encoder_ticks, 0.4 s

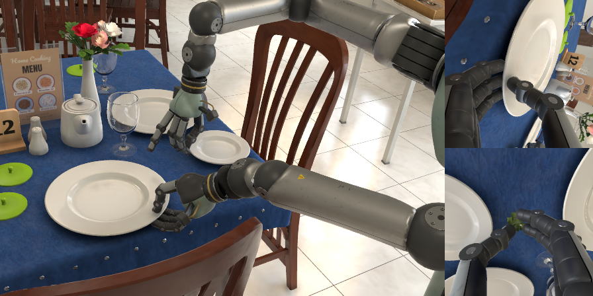R joints 111 82 -113 96 -80 3 91, 471 -536 67, 13 4 -99, 96 23 13, 8, tips 0 -13 145, 23 6 146, 0 13 147, -23 80 145. L joints 68 -18 -89 53 -24 -28 -97, 611 -375 38, 52 -62 -59, 37 -46 81, 2, tips 0 -7 141, 23 -26 146, 0 -26 146, -23 -26 146. Torso joints 619. Camera 964 397 731, -46 -71 -53, -87 49 9
3312,2977,759,3139,1142,2079,3079,8,0,-13,145,23,6,146,0,13,147,-23,80,145,2824,1838,1035,2653,1775,1725,940,2,0,-7,141,23,-26,146,0,-26,146,-23,-26,146,619

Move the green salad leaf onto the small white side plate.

3311,3178,805,3284,1120,2029,2952,0,0,-4,142,23,2,144,0,6,144,-23,80,145,2824,1838,1035,2653,1775,1725,940,0,0,-8,140,23,-24,145,0,-24,145,-23,-25,146,619
